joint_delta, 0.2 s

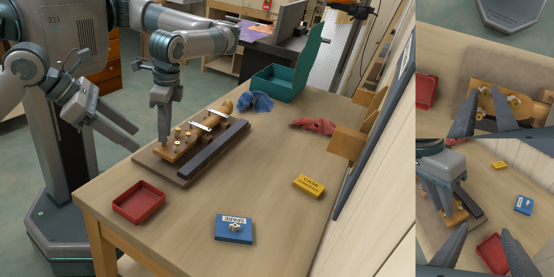R joints 50 39 -29 125 -109 87 9, 603 -132 178, 43 58 -69, 80 -60 0, 62. L joints 88 18 -83 101 -91 97 -65, 563 9 102, 0 0 -100, -52 86 0, 26. Torso joints 679. Base. Camera 1084 -479 581, -50 67 -56, 76 65 10

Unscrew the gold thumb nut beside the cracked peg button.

L502498498500498502497474 B500500500
